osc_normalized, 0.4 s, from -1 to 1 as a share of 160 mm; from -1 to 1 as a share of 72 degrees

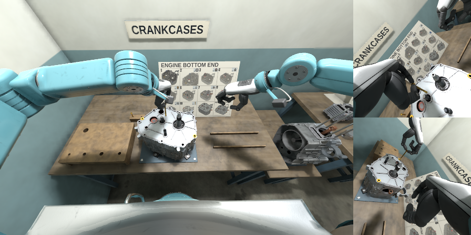R 448 -214 299, 2 3 -100, 55 83 3, 9, tips 18 30 106, 18 64 108, 6 43 74. L 449 38 316, 0 0 -100, -94 34 -1, 1, tips 17 -34 107, 18 -56 109, 7 -45 63. Base. Camera 124 -2 653, 61 -1 -79, -2 -100 0

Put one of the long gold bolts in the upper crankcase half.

[0.000, 0.000, 0.000, 0.000, 0.000, 0.000, 0.81, 0.000, 0.000, 0.000, 0.000, 0.000, 0.000, 0.000, 0.000, 0.000, -0.288, -0.473, -0.018, 0.000, 0.000, 0.000, 0.99, 0.000, 0.000, 0.000, 0.000, 0.000, 0.000, 0.000, 0.000, 0.000, 0.000, 0.000, 0.000]
